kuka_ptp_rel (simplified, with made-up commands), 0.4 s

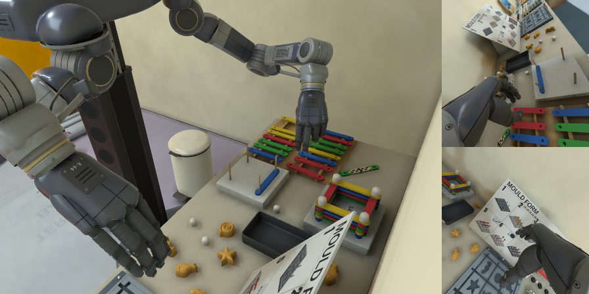R joints 99 74 -53 103 82 -91 -3, 371 -473 1053, 0 0 -100, 100 0 0, 96, tips 15 -12 123, 21 106 124, 4 106 125, -13 107 122, -28 104 102. L joints 33 55 -64 87 74 -79 -37, 494 54 892, 0 0 -100, -22 98 0, 23, tips 15 -28 125, 24 -65 126, 6 -66 126, -10 -40 66, -21 -39 59. Torso joints 546. Base. Camera 629 -660 1397, -38 72 -58, 90 43 -7

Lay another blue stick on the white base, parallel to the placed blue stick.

R: PTP_REL {A1 0.06, A2 -0.02, A3 0.03, A4 0.06, A5 0.03, A6 -0.02, A7 -0.01}
L: PTP_REL {A1 -3.48, A2 2.19, A3 0.95, A4 -16.92, A5 9.01, A6 -5.97, A7 -28.91}
L: GRIP(22.7)
